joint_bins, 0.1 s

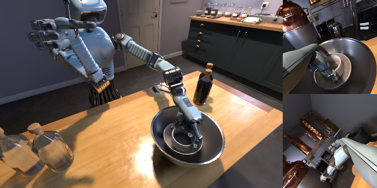R joints 81 -11 19 126 -24 -85 75, 639 -110 470, 73 68 4, 68 -73 9, 108, tips 16 23 126, 25 155 127, 7 155 127, -11 156 122, -28 156 103. L joints 78 40 -35 59 48 -54 39, 834 144 80, 2 -29 -96, -100 -6 0, 53, tips 16 -35 129, 17 -139 128, 7 -69 66, -10 -65 57, -22 -63 51. Torso joints 219. Camera 1028 -133 526, -71 36 -61, 48 87 -4

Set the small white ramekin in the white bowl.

128 128 128 128 128 128 128 255 128 128 128 128 128 128 128 128 128 128 128 128 128 128 128 127 127 128 127 127 130 128 87 128 128 128 128 128 128 128 128 128 128 128 128 128 128 128 128
